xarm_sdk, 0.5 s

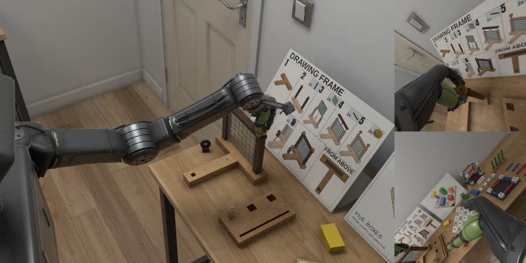R 470 -268 349, 46 81 -37, 78 -57 -27, 96, tips 15 -12 123, 21 106 124, 4 106 125, -13 107 122, -28 104 102. L 670 294 202, 0 0 -100, -75 -66 0, 23, tips 15 -27 124, 23 -63 125, 6 -65 125, -10 -43 56, -22 -42 51. Base. Camera 199 -535 1052, 24 70 -68, 94 -33 -1
right.set_servo_cartesian([469.8, -267.6, 348.9, -144.1, -63.1, 21.2])
right.set_gripper_position(850)
right.move_thumb(14.9, -12.0, 123.1)
right.move_index(21.1, 105.6, 124.2)
right.move_middle(3.9, 106.3, 125.3)
right.move_ring(-12.5, 106.7, 121.6)
right.move_little(-28.1, 104.4, 102.2)
left.set_servo_cartesian([670.1, 294.5, 201.7, -180.0, 0.3, -49.0])
left.set_gripper_position(200)
left.move_thumb(15.2, -26.5, 124.0)
left.move_index(23.4, -63.3, 125.1)
left.move_middle(6.1, -64.9, 124.9)
left.move_ring(-10.1, -42.5, 55.6)
left.move_little(-22.0, -41.9, 51.1)
base.move(0.0, 0.0, 0.0)

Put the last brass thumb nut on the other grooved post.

right.set_servo_cartesian([469.9, -267.8, 348.8, -144.3, -63.1, 21.4])
left.set_servo_cartesian([668.6, 295.1, 198.1, -180.0, -0.3, -51.5])
left.set_gripper_position(65)
left.move_thumb(17.1, -43.5, 119.0)
left.move_index(22.4, -55.2, 123.0)
left.move_middle(6.1, -56.8, 121.9)
left.move_ring(-10.2, -42.8, 55.3)
left.move_little(-21.4, -41.1, 51.2)
